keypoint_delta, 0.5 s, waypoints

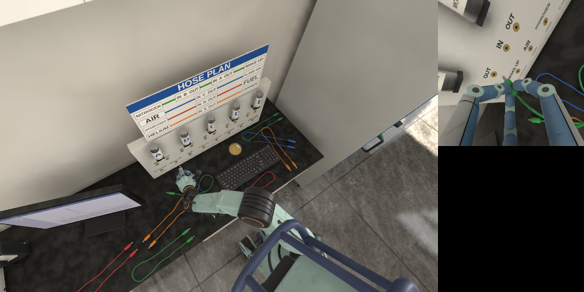R -188 1024 375, -35 51 78, 24 86 -45, 8, tips 0 -9 142, 13 5 144, -12 5 144. Base. Camera 1216, 1 89 46, 100 -1 0

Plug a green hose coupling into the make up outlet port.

R476587558490540469490522473t500501499i486498494m514499493 B500500500
